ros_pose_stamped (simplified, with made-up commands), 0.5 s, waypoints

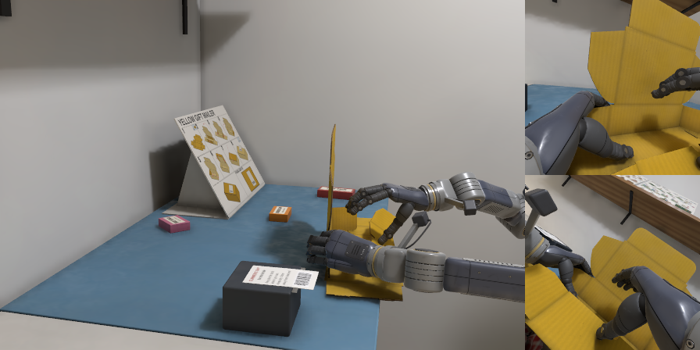R 588 39 895, 67 24 -71, 65 26 71, 86, tips 12 -2 125, 21 100 125, 4 99 126, -13 100 122, -28 99 105. L 659 110 851, 33 -79 -51, -88 -7 -47, 62, tips 23 -3 126, 21 -73 125, 4 -87 125, -12 -85 122, -27 -87 109. Base. Camera 609 1222 1253, 18 -96 -21, -98 -18 1
right_pose: {position: {x: 0.5877, y: 0.0386, z: 0.8951}, orientation: {x: 0.521, y: 0.762, z: 0.311, w: 0.225}}
right_gripper: {position: 0.0862}
right_thumb: {thumb_x: 0.0119, thumb_y: -0.0018, thumb_z: 0.1251}
right_index: {index_x: 0.0209, index_y: 0.0997, index_z: 0.1250}
right_middle: {middle_x: 0.0042, middle_y: 0.0992, middle_z: 0.1258}
right_ring: {ring_x: -0.0127, ring_y: 0.0997, ring_z: 0.1221}
right_little: {little_x: -0.0279, little_y: 0.0985, little_z: 0.1054}
left_pose: {position: {x: 0.6586, y: 0.1100, z: 0.8514}, orientation: {x: 0.556, y: -0.667, z: 0.474, w: 0.144}}
left_gripper: {position: 0.0620}
left_thumb: {thumb_x: 0.0228, thumb_y: -0.0030, thumb_z: 0.1261}
left_index: {index_x: 0.0209, index_y: -0.0735, index_z: 0.1253}
left_middle: {middle_x: 0.0038, middle_y: -0.0866, middle_z: 0.1249}
left_ring: {ring_x: -0.0123, ring_y: -0.0850, ring_z: 0.1219}
left_little: {little_x: -0.0273, little_y: -0.0872, little_z: 0.1089}
base: {forward: 0.0000, left: 0.0000, turn_left: 0.000}

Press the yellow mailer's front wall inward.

right_pose: {position: {x: 0.5812, y: 0.0268, z: 0.9451}, orientation: {x: 0.523, y: 0.799, z: 0.249, w: 0.163}}
right_gripper: {position: 0.0857}
right_thumb: {thumb_x: 0.0158, thumb_y: -0.0016, thumb_z: 0.1251}
right_index: {index_x: 0.0209, index_y: 0.0997, index_z: 0.1249}
right_middle: {middle_x: 0.0043, middle_y: 0.0993, middle_z: 0.1258}
right_ring: {ring_x: -0.0127, ring_y: 0.0999, ring_z: 0.1220}
right_little: {little_x: -0.0280, little_y: 0.0993, little_z: 0.1057}
left_pose: {position: {x: 0.6623, y: 0.1036, z: 0.8291}, orientation: {x: 0.555, y: -0.676, z: 0.466, w: 0.134}}
left_gripper: {position: 0.0803}
left_thumb: {thumb_x: -0.0049, thumb_y: 0.0134, thumb_z: 0.1188}
left_index: {index_x: 0.0215, index_y: -0.0718, index_z: 0.1251}
left_middle: {middle_x: 0.0038, middle_y: -0.0868, middle_z: 0.1249}
left_ring: {ring_x: -0.0125, ring_y: -0.0846, ring_z: 0.1216}
left_little: {little_x: -0.0272, little_y: -0.0867, little_z: 0.1093}
base: {forward: 0.0006, left: -0.0001, turn_left: 0.000}
